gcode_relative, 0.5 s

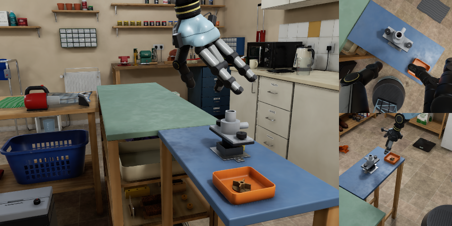R 698 152 1096, 32 10 -94, 31 -95 0, 67, tips 0 -47 176, 30 124 157, 0 44 178, -30 122 160. Camera 283 -452 1204, 44 86 -25, 89 -46 -2

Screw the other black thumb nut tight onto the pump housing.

M2
